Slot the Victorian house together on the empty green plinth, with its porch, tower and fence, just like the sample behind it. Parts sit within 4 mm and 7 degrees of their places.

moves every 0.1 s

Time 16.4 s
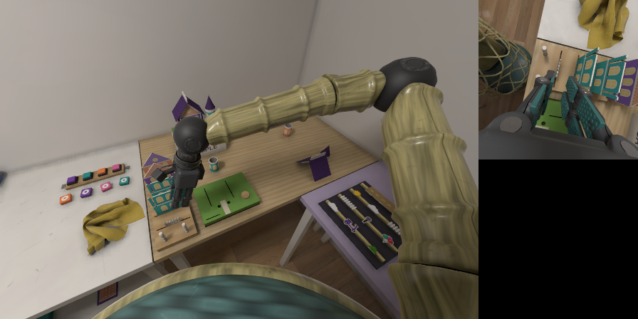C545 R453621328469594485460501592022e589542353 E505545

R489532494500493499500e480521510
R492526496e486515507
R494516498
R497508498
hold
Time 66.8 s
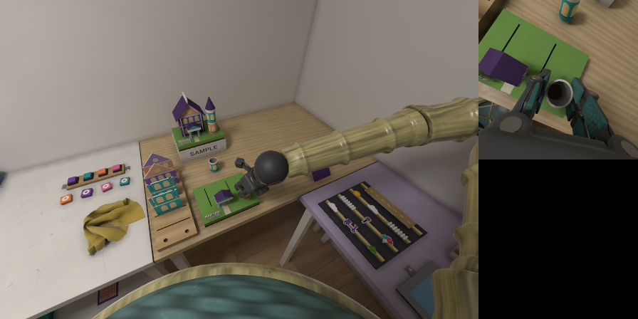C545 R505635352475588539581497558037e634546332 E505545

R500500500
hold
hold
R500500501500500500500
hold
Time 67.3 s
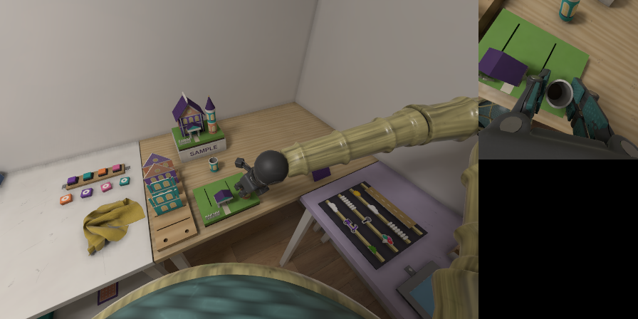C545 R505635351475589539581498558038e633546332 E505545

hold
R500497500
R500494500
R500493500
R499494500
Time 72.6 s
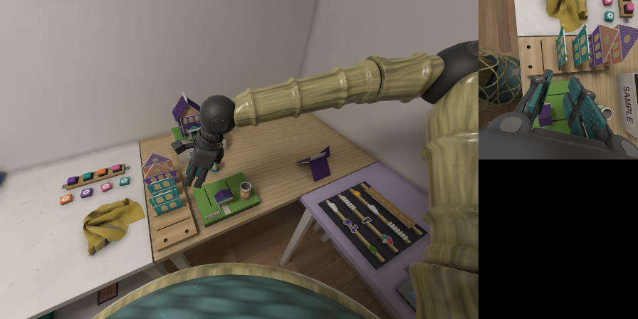C545 R463608340461592496489499599030e604533345 E505545

R468502498499483499500
R466504498499483500500
R467509498500485500500
R471513498500488500500
R480514497500492500500
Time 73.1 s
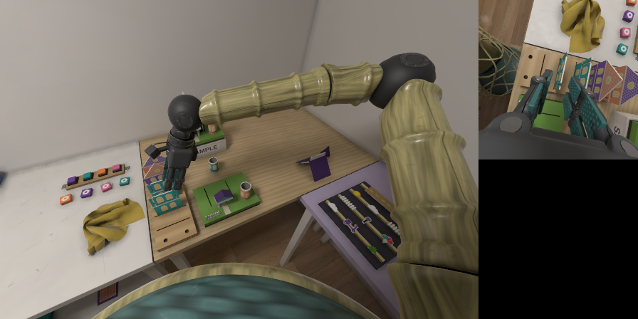C545 R446611339465592484460501592030e585541354 E505545

R490512498500497500500
R498506498
R500501499
R500500500500500500500
hold
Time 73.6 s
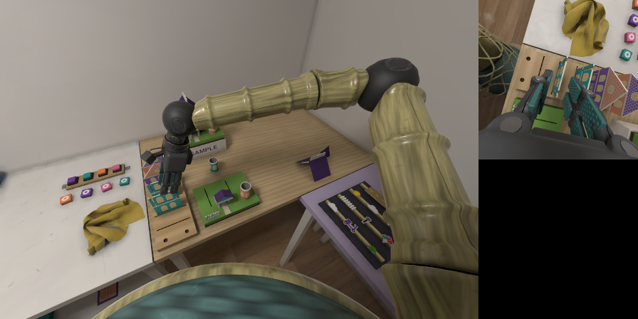C545 R443615339466592483458501591030e582543355 E505545

R500501500
R498506499e499506502
R496512498e496512504
R494518498e494510504
R493519498500499500500
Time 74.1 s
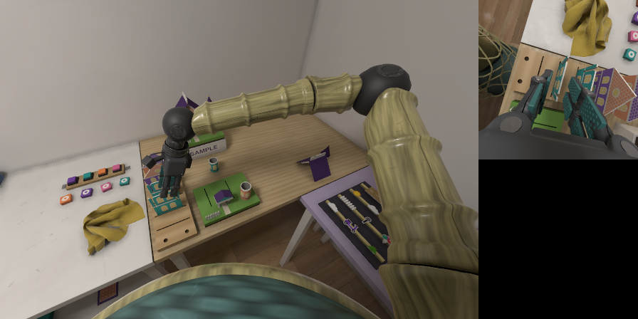C545 R442620338466592483458501591030e580547356 E505545

R494517497
R495514497
R496510498
R497506499
hold
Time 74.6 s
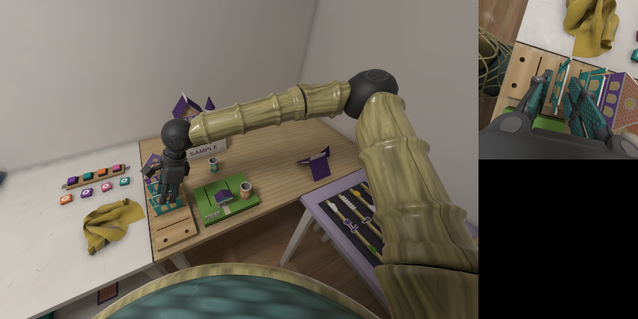C545 R439626337466592482457501590030e577550358 E505545

R500501500
R500500500500500500470
hold
hold
hold
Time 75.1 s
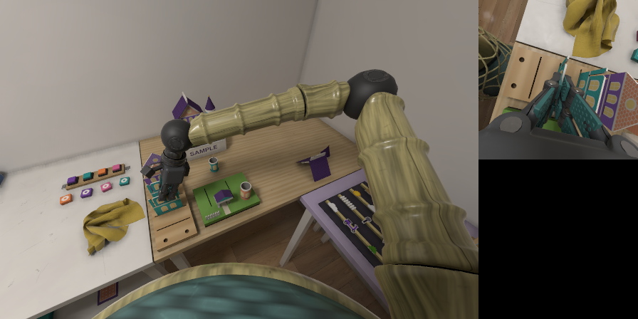C545 R439627337466592482457501590002e577550358 E505545

hold
hold
R500495499
R500488499500501500500
R500480500500503500500
R502473501500506500500
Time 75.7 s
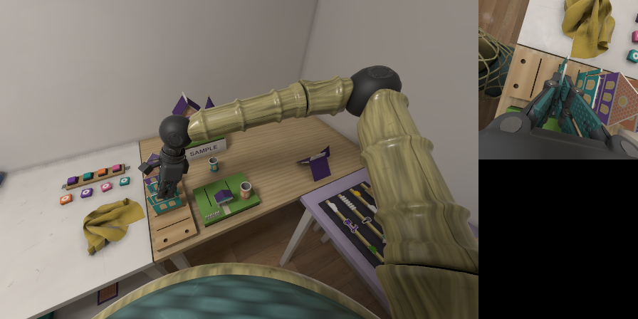C545 R439622337465592483459501591002e577547357 E505545

R506467502500510499500
R509464504500515499500
R512467505500517499500
R515472506500517499500
R518478508500517499500
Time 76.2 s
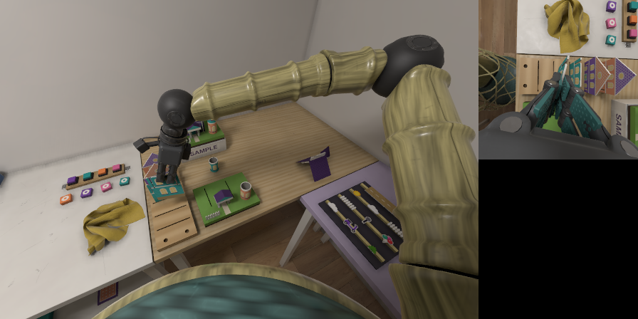C545 R445604340464593493485501599002e585531351 E505545

R519481508499517499500
R520483509499518498500
R520486508500518498500
R521488509500517498500
R522491509500517498500
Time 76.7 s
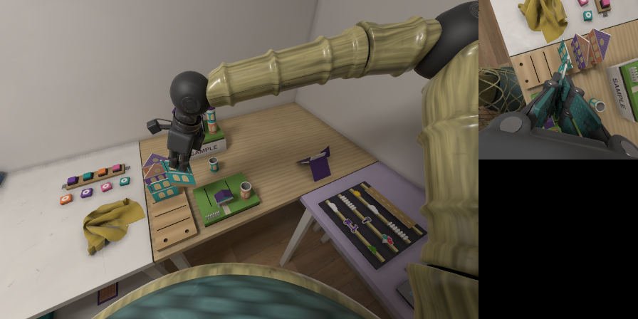C545 R456596344466594505518502598002e594518342 E505545

R523493510500518499500
R522494510500518499500
R523496510500517498500
R523498509500517498500
R524501510500518498500
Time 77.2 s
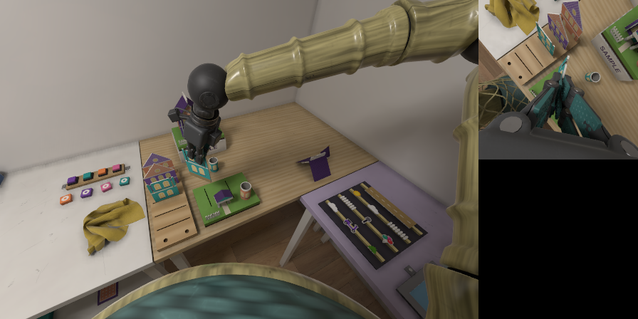C545 R469593350472595515550501586002e602509334 E505545

R524503510500518498500e511491489
R524506511500517499500
R524509511500517499500
R524514510500517498500
R522518509500517498500
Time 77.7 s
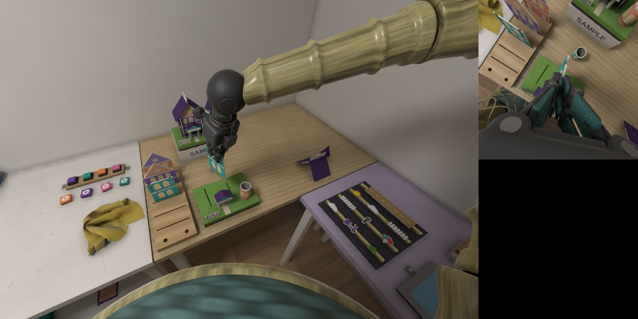C545 R482598356480595523576500565002e608506329 E505545

R519526508501517498500
R516533507501517498500
R509535504500512499500
R503533501500507499500e490512513
R500525500e492511512
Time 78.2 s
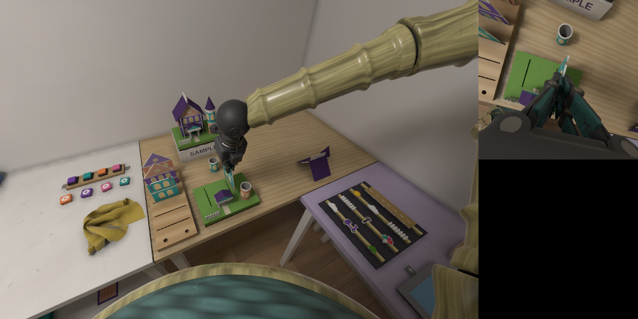C545 R490614359489596528590497544002e605508332 E505545

R499516500500501500500e496507507
R500508499
hold
hold
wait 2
R499501500
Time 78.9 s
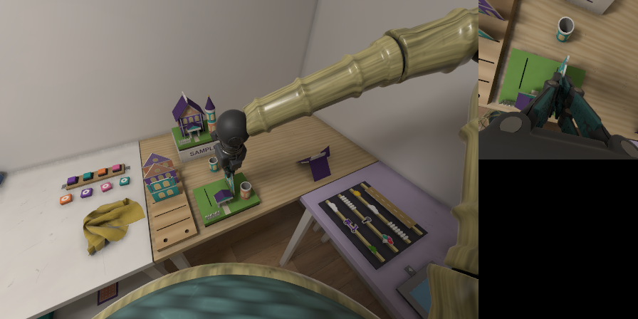C545 R490619359490596528590497543002e604510334 E505545

R498503500
R499504500
R499504500
R499503499
hold
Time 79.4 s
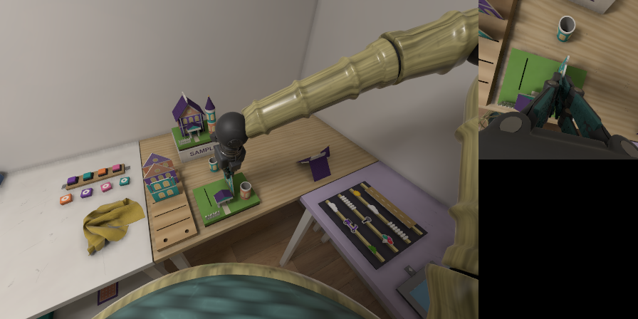C545 R489620359489595528590497543002e602511335 E505545

R498502499500500499500
R496502499
R496501499499500500500
R497501499
hold
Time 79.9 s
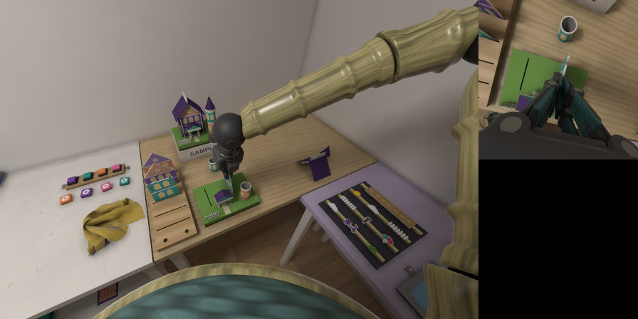C545 R488621358491596528590496543002e600510335 E505545

R500501499499500502500
R502501501
R504502502499499502500
R504503502499500502500
R502503501
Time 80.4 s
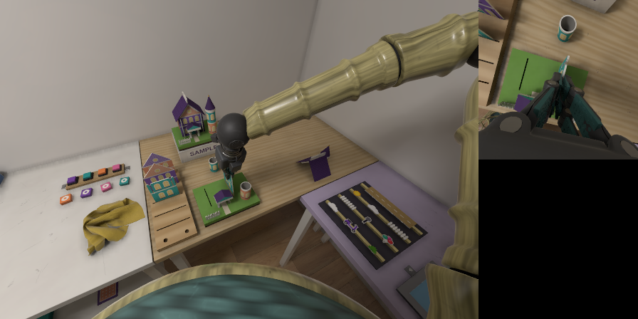C545 R489622359488595527590499543002e604512335 E505545

R500504500500500500500
R500505499
R500505498502500501500
R501504497504500502500
R502504497504500502500
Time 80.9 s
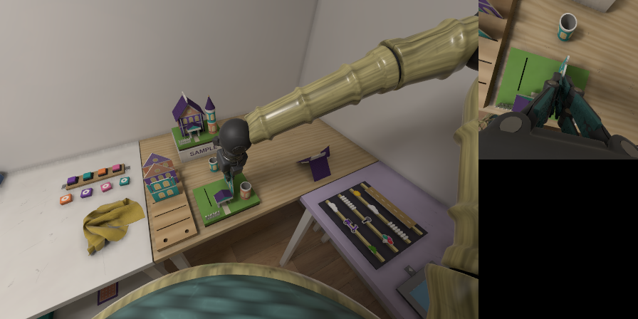C545 R490624358486594530590499543002e604513335 E505545

R502504497503500501500
R501504497503500501500
R500504498502500501500
R500505499
R500504500
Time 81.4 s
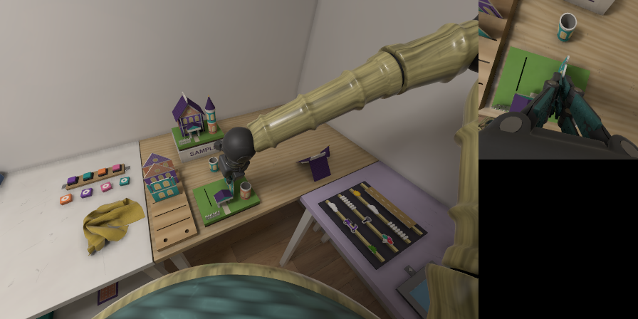C545 R490626357484592535590499543002e605514335 E505545

hold
hold
R500500500500500500500
hold
hold
hold
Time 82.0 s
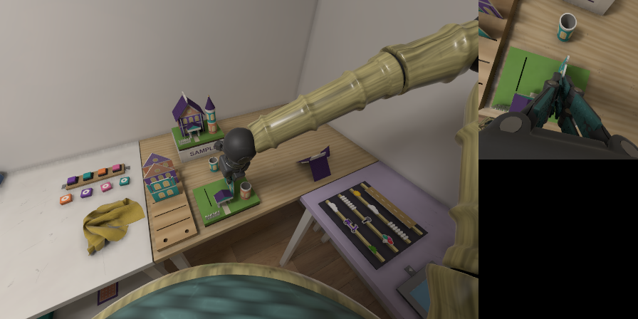C545 R490625357484592535590500543002e605514335 E505545

R499500500500500500516
hold
hold
R500500500
hold
hold
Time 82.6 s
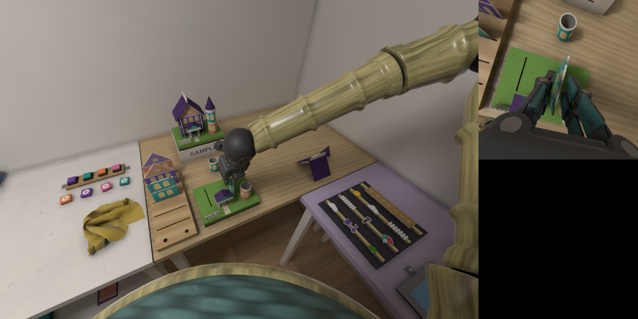C545 R490626357484592535590500543022e605514335 E505545

R501493497499500499500
R502484493499499499500
R501473490500495500500
R499466488500490500508
R492469490500486500500
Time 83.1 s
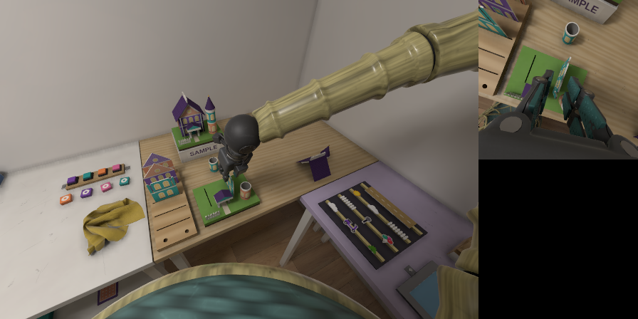C545 R490613352481593533585499552030e609508329 E505545

R484476494500484500500
R479483498499483500500
R477486500499482500500
R478490500500482501500
R479493501500482501500
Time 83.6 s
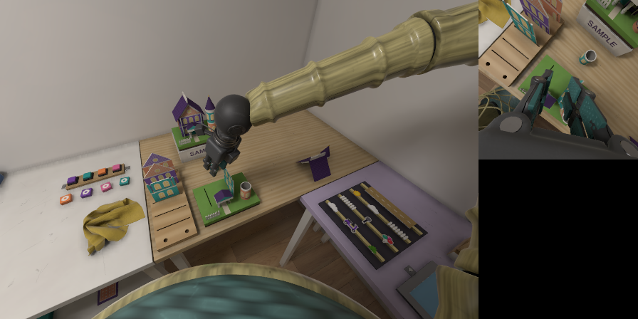C545 R480605351472593525566500575030e608507329 E505545

R478494501500482500500
R478495502500483500500
R478497501500483501500
R479497502500482501500
R480498502500482500500e492520516
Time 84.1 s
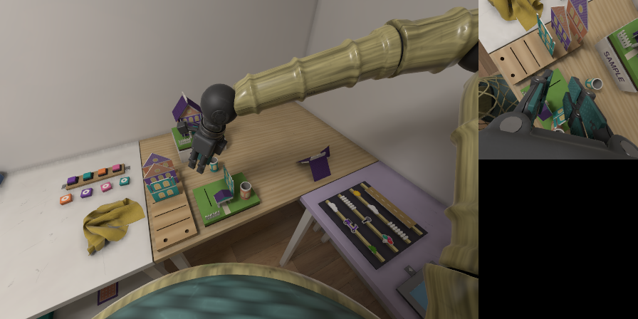C545 R467603352464593513534500594030e604514336 E505545

R479499502500483500500
R478501502500483501500
R479501501500482501500
R479502501500482500500
R478503502500483500500
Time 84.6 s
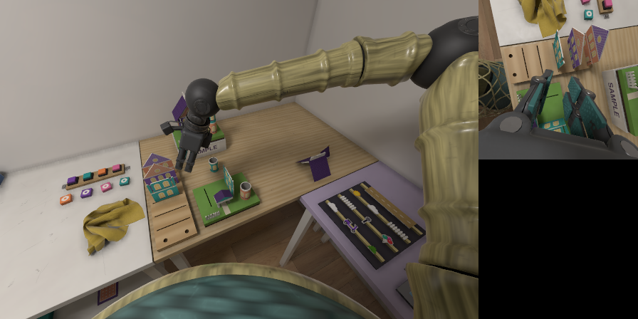C545 R455603353462593500501501600030e596524345 E505545

R477505502500483500500
R477507502500483501500
R476509501500482501500
R476512500500483500500
R476516499500484500500
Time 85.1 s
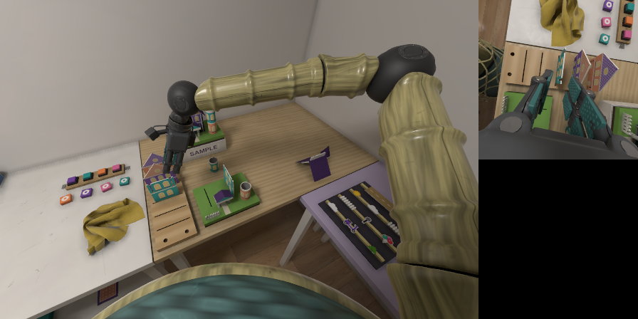C545 R442608353464592487468501595030e584536353 E505545

R479520499500486500500
R486518498500491500500
R493514498
R498507498500499501500
hold
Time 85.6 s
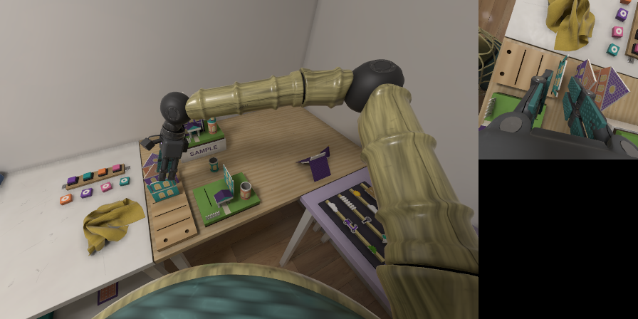C545 R437616353465592482457501590030e576544357 E505545

R500500500
hold
R499501499
R496508498
R492516497500501501500
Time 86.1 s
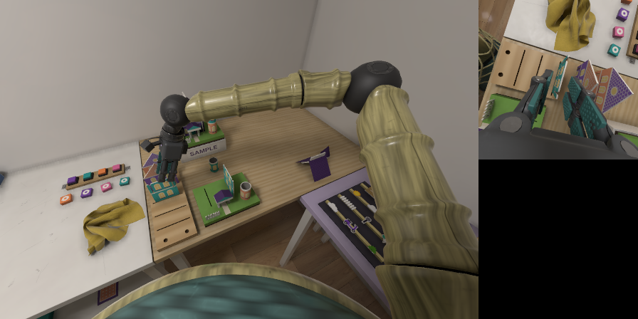C545 R436618352465592482457501590030e575545357 E505545

R490520496
R492519496
R494515497
R496510498
R498505499
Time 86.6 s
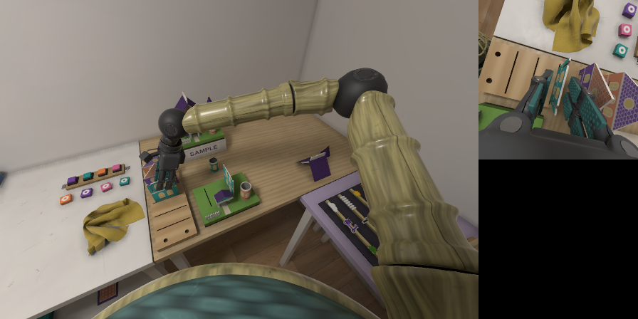C545 R432626350464592482458501591030e571549358 E505545

hold
hold
R500499500500500500470
hold
hold
R500500499
